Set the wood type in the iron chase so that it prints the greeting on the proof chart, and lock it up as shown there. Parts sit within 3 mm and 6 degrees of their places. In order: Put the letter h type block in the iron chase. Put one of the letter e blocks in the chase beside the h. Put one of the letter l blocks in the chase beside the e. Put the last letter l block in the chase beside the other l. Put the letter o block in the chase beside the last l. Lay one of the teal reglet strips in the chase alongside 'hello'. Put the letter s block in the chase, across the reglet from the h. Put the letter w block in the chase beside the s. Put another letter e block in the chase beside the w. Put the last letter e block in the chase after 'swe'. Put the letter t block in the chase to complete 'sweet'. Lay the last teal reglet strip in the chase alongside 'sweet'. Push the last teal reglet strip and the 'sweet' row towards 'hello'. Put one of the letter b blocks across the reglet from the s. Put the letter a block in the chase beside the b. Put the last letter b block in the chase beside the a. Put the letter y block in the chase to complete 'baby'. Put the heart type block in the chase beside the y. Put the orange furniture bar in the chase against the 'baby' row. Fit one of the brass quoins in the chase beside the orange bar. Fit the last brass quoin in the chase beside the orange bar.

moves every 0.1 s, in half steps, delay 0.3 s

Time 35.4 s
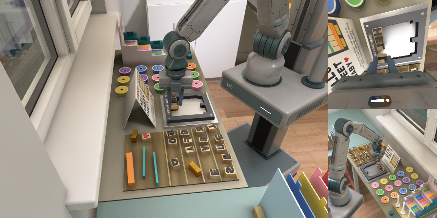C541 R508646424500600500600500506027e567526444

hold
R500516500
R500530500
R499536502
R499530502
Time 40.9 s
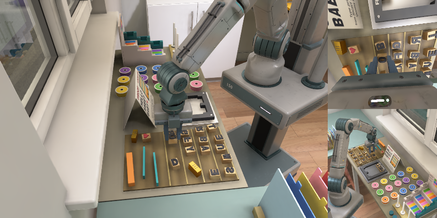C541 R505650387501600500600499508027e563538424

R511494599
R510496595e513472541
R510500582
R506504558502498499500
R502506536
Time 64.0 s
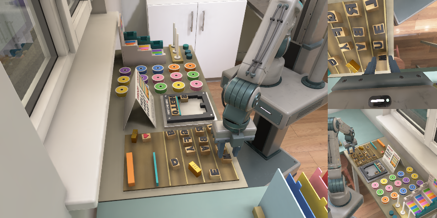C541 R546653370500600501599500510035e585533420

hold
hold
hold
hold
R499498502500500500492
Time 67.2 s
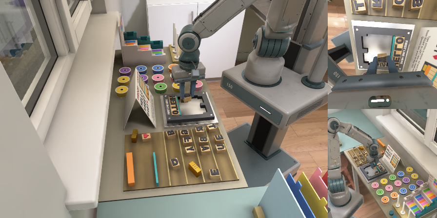C541 R519646436501600500401501484027e584529426

hold
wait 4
R501500498
hold
hold
hold
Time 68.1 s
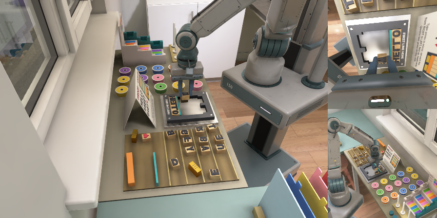C541 R518646437501600500401501490027e583530424

R500516500
R500532500
R499536502
R501530502
R501520502
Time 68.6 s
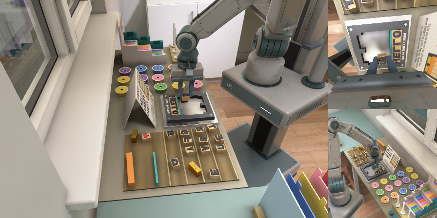C541 R519649437501600500401501490027e581532423

R499512504
hold
hold
hold
R500500500500500500510
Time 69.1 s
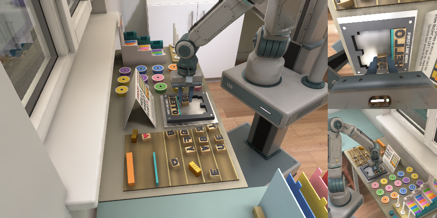C541 R519654438501600500401501490027e578533422

R500500500500500500504
hold
hold
R500494500
R500488500
R502482494
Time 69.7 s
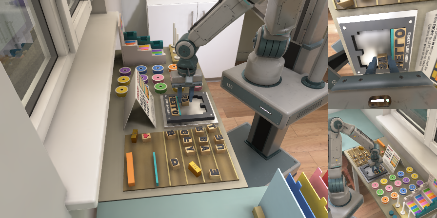C541 R519654438501600500401501490031e578533422

R506474485
R517474470500498500500
R527482449
R537490429500496500504
R543494415500496500500
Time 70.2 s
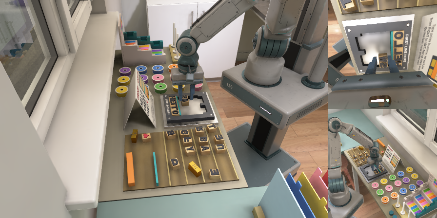C541 R520649435501600500401501489031e583531423

R549498410500496500500e559508477
R549500408500496500500
R549502408500496500500
R547502407498496499500
R546504413498496499500
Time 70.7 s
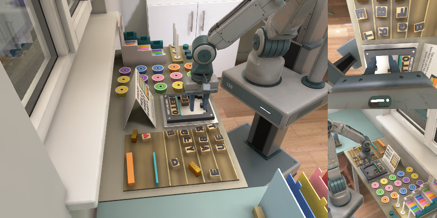C541 R530648416501600500401501486035e595532420

R541506422500496500500
R532506438500496500500
R522506459
R512506479
hold
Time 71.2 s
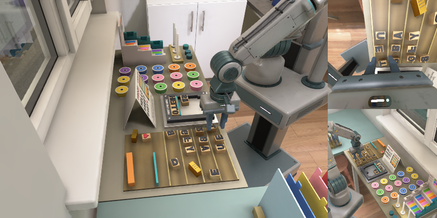C541 R542649393501600501402501482035e608536414

hold
hold
hold
hold
hold
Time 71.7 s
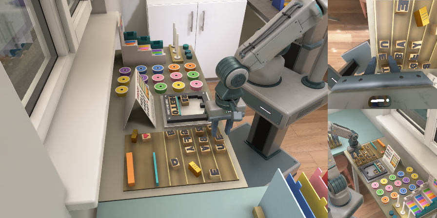C541 R544650390501600500402501482035e609537413

R498498501
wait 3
R499514502
R501528502e495516482
R499532502
R500524500
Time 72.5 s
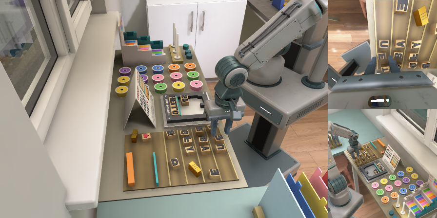C541 R544649390501600500402501482035e609537413

R499514502
R499506502500500500485
hold
hold
hold
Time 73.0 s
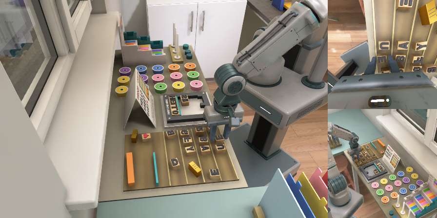C541 R544656390501600500402501482035e607540410

R500498500500500500492
hold
R500494500
R500482500
R500468500500498500500
R496462505501490498500
R493466510501478498500
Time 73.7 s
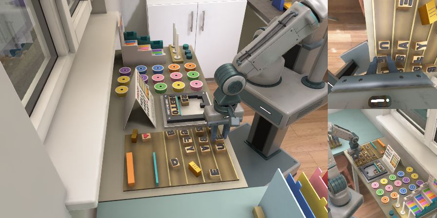C541 R544655390501600500402501482027e607540410

R488476519500460500500
R483486530500440500500
R478492540500422500500
R473494542500412500500e457472540
R473494544500408500500e459476540
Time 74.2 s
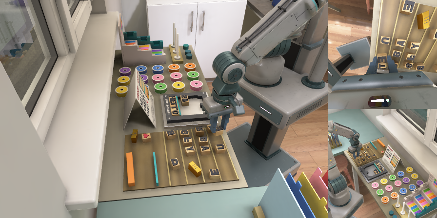C541 R541647394501600501411501455027e605533418

R475494545500408500500e459478540
R475496545500408500500
R475496545500406500500
R473498544502406501500
R473500544502406501500
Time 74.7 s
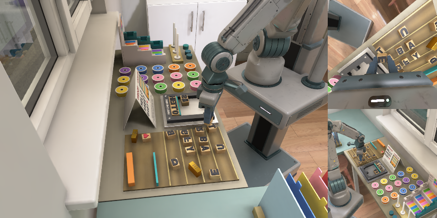C541 R535645405501600500472500404027e593526429

R473500544500406500500
R475500545500408500500
R475500545500408500500
R475502545500406500500e476496526
R475502545500406500500e476496524
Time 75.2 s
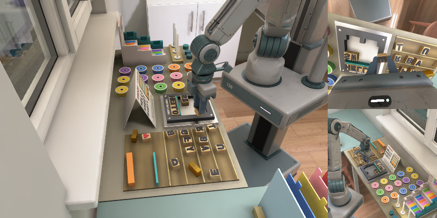C541 R528645417501600500554500416027e584523439

R475502543502408501500e476496524
R476502539502416501500e476498524
R480502534500428500500e482500520
R485502525500448500500
R491502516500466500500
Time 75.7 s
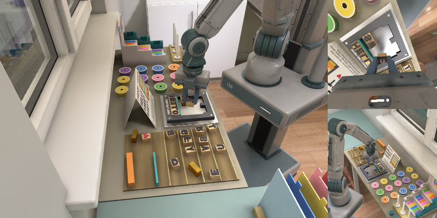C541 R522645427501600500597499476027e578522445

R496502507500484500500
hold
hold
hold
hold
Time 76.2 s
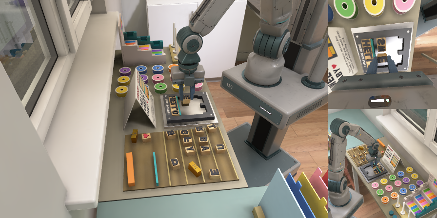C541 R519646432501600500599499510027e575522448

R500516500
R501532498500498500500
R500536500
R499528502499500502500
R501520504
R501512504
R499506502
